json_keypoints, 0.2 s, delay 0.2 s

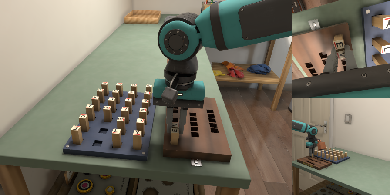R 634 342 34, 0 0 -100, 65 76 0, 17. Camera 299 655 371, 72 -49 -49, -56 -83 1
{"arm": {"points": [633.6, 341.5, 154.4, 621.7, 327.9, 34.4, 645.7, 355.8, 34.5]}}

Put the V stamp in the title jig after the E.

{"arm": {"points": [634.3, 341.8, 153.9, 617.9, 323.0, 33.9, 650.4, 360.8, 33.9]}}
